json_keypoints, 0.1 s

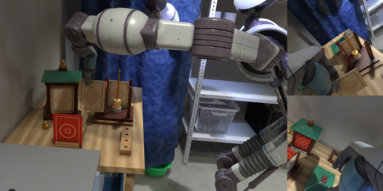R 730 44 1131, 0 0 -100, 95 32 -1, 55, tips 21 20 153, 30 96 155, 6 96 155. L 742 495 1042, 1 -1 -100, -34 94 -1, 0, tips 21 -47 153, 29 -66 154, 6 -66 154. Base. Camera 232 1475 1410, 25 -90 -35, -95 -30 10
{"right": {"points": [730.8, 44.3, 1250.9, 694.8, 32.0, 1131.1, 765.6, 56.1, 1130.7], "thumb": [21.3, 20.4, 153.4], "index": [30.3, 95.7, 155.1], "middle": [5.6, 95.5, 154.6]}, "left": {"points": [740.5, 496.3, 1162.0, 738.8, 504.6, 1041.9, 745.5, 485.8, 1042.2], "thumb": [21.3, -47.2, 152.6], "index": [29.2, -65.9, 154.1], "middle": [5.6, -66.4, 153.9]}, "base": [0.0, 0.0, 0.000]}

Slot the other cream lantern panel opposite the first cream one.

{"right": {"points": [731.0, 44.1, 1250.7, 694.9, 31.7, 1130.9, 766.1, 55.9, 1130.5], "thumb": [21.5, 20.6, 153.4]}, "left": {"points": [725.1, 452.5, 1190.0, 723.9, 457.8, 1069.7, 730.6, 438.9, 1070.5], "thumb": [22.2, -56.5, 149.5], "index": [29.1, -59.1, 151.5], "middle": [6.0, -63.0, 153.2]}, "base": [0.1, 0.0, 0.000]}
